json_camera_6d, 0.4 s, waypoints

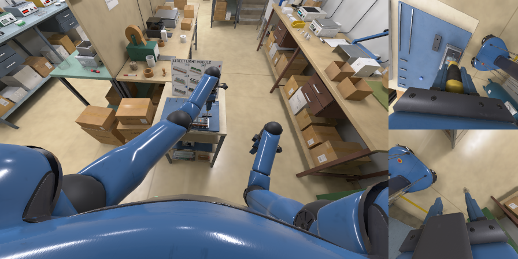R 376 119 809, 0 54 84, 64 -65 41, 56. L 89 -152 829, -1 54 84, 9 84 -53, 30. Base. Camera 845, 0 -54 -84
{"right": {"position": [0.376, 0.119, 0.809], "rotation": [-0.772, -0.536, 0.342, 0.636, -0.652, 0.413], "gripper": 0.056}, "left": {"position": [0.089, -0.152, 0.829], "rotation": [0.996, -0.071, 0.053, 0.088, 0.842, -0.533], "gripper": 0.030}, "base": [0.000, 0.000, 0.000]}

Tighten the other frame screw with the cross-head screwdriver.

{"right": {"position": [0.377, 0.119, 0.809], "rotation": [-0.772, -0.536, 0.342, 0.636, -0.652, 0.413], "gripper": 0.056}, "left": {"position": [0.090, -0.149, 0.831], "rotation": [0.685, -0.617, 0.389, 0.729, 0.577, -0.368], "gripper": 0.001}, "base": [0.000, 0.000, 0.000]}
